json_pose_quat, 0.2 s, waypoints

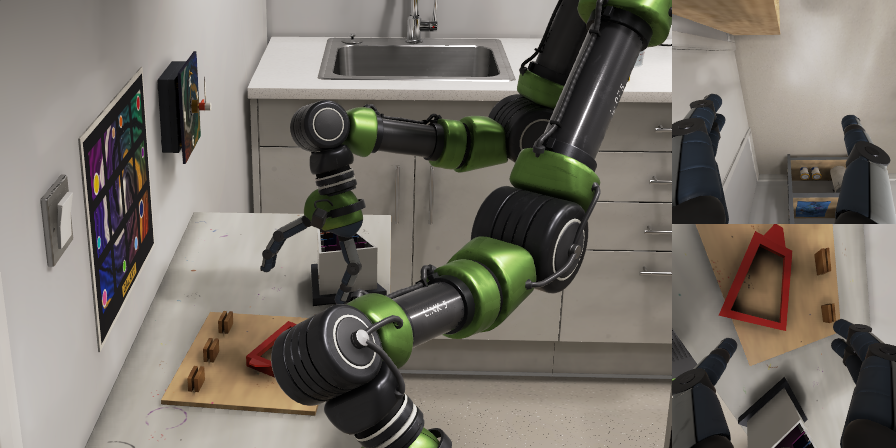R 525 38 105, 37 17 -91, 93 -13 35, 106, tips 0 -62 145, 12 61 146, -12 61 146. L 308 719 128, 0 0 -100, -100 0 0, 126, tips 0 75 145, 12 -74 147, -12 -74 147. Base. Camera 237 1572 823, 14 -92 -37, -99 -15 0
{"right": {"position": [0.525, 0.038, 0.105], "rotation": [0.063, 0.726, 0.656, 0.197], "gripper": 0.106, "thumb": [0.000, -0.062, 0.145], "index": [0.012, 0.061, 0.146], "middle": [-0.012, 0.061, 0.146]}, "left": {"position": [0.308, 0.719, 0.128], "rotation": [0.001, 0.707, -0.707, 0.000], "gripper": 0.126, "thumb": [0.000, 0.075, 0.145], "index": [0.012, -0.074, 0.147], "middle": [-0.012, -0.074, 0.147]}, "base": [0.000, 0.000, 0.000]}

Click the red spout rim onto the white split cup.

{"right": {"position": [0.534, 0.083, 0.086], "rotation": [-0.030, 0.830, 0.549, 0.092], "gripper": 0.107, "middle": [-0.012, 0.062, 0.146]}, "left": {"position": [0.309, 0.720, 0.127]}}
